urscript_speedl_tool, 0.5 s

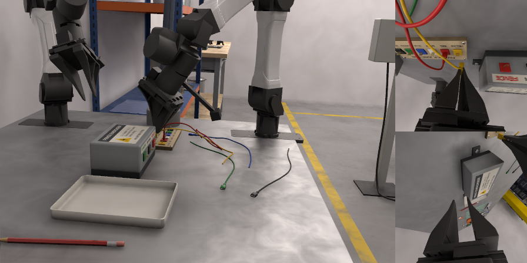R -240 175 870, 30 81 -51, 94 -33 3, 24. L -82 256 892, -53 83 16, -35 -3 -94, 4. Camera 1168, 1 28 96, 100 -4 0

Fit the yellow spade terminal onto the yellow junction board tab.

speedl(in_tool([0.001, 0.000, 0.000, 0.00, 0.00, 0.00]), a=5) # right
rq_move(176) # right
speedl(in_tool([0.000, -0.010, -0.017, 0.07, 0.11, -0.04]), a=5) # left
rq_move(255) # left
